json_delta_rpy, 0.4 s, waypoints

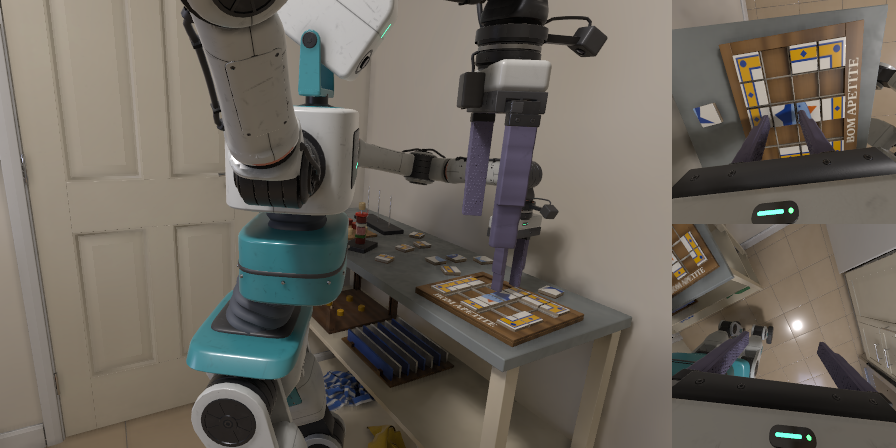R 312 -311 318, 0 0 -100, 0 -100 0, 128. L 512 169 52, 0 0 -100, -81 -59 0, 54. Base. Camera 177 -799 433, -8 96 -26, 100 9 4

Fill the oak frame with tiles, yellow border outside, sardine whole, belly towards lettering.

{"left": {"position": {"x": -3.2, "y": 9.5, "z": 2.2}, "rotation": {"roll": 0.0, "pitch": 0.1, "yaw": 0.0}}}
